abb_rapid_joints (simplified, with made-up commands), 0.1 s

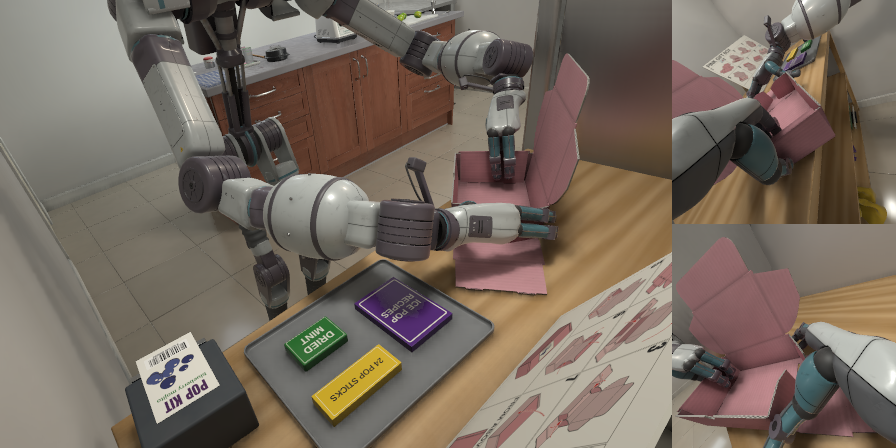R joints 51 11 -23 62 83 -68 -1, 778 45 923, -42 75 -50, 88 48 -2, 119, tips 18 -36 135, 30 156 134, 6 154 138. L joints 40 47 -31 100 73 -58 -34, 682 242 915, 14 -6 -99, -53 84 -13, 14, tips 22 -43 152, 30 -77 154, 6 -77 154. Torso joints 545. Base. Camera 1120 -558 1363, -68 49 -54, 65 75 -14
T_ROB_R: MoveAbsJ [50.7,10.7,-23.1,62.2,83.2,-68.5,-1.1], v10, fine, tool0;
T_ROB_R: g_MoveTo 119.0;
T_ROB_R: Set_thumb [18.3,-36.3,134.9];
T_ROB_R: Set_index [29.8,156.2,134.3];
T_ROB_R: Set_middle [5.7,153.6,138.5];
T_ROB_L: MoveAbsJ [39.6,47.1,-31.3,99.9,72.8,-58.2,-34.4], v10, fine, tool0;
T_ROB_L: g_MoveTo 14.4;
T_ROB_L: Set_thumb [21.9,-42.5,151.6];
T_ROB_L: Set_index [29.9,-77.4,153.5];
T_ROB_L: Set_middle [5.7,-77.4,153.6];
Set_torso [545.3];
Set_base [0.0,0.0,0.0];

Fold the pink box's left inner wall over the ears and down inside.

T_ROB_R: MoveAbsJ [50.6,10.7,-23.1,62.5,83.0,-68.2,-0.9], v20, fine, tool0;
T_ROB_R: Set_thumb [21.3,-36.3,135.9];
T_ROB_R: Set_index [29.8,154.2,135.3];
T_ROB_R: Set_middle [5.7,151.6,139.5];
T_ROB_L: MoveAbsJ [39.6,47.1,-31.3,99.9,72.9,-58.2,-34.4], v10, fine, tool0;
T_ROB_L: g_MoveTo 0.0;
T_ROB_L: Set_thumb [22.9,-52.2,148.7];
T_ROB_L: Set_index [29.9,-71.4,152.5];
T_ROB_L: Set_middle [5.7,-74.7,152.6];
Set_base [0.0,-0.1,0.0];
